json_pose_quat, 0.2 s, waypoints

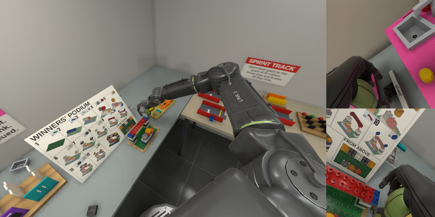R 588 -193 876, -3 0 -100, 90 42 -3, 25, tips 14 19 124, 15 74 125, 7 44 68, -10 42 59, -22 41 54. L 340 708 838, 1 0 -100, 54 -84 1, 27, tips 15 -17 124, 16 -75 125, 6 -43 74, -10 -40 66, -21 -39 60. Base. Camera 95 -39 1439, 62 -36 -70, -50 -87 0
{"right": {"position": [0.588, -0.193, 0.876], "rotation": [0.014, -0.536, -0.844, 0.008], "gripper": 0.025, "thumb": [0.014, 0.019, 0.124], "index": [0.015, 0.074, 0.125], "middle": [0.007, 0.044, 0.068], "ring": [-0.010, 0.042, 0.059], "little": [-0.022, 0.041, 0.054]}, "left": {"position": [0.340, 0.708, 0.838], "rotation": [0.003, 0.960, 0.282, 0.003], "gripper": 0.027, "thumb": [0.015, -0.017, 0.124], "index": [0.016, -0.075, 0.125], "middle": [0.006, -0.043, 0.074], "ring": [-0.010, -0.040, 0.066], "little": [-0.021, -0.039, 0.060]}, "base": [0.000, 0.000, 0.000]}

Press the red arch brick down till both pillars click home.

{"right": {"position": [0.580, -0.181, 0.889], "rotation": [0.016, -0.537, -0.843, 0.013], "gripper": 0.008, "thumb": [0.015, 0.032, 0.124], "index": [0.015, 0.063, 0.125], "middle": [0.006, 0.043, 0.075], "ring": [-0.010, 0.041, 0.067], "little": [-0.021, 0.039, 0.059]}, "left": {"rotation": [0.003, 0.960, 0.279, 0.003], "thumb": [0.015, -0.017, 0.125], "index": [0.016, -0.076, 0.125], "middle": [0.006, -0.043, 0.073]}}
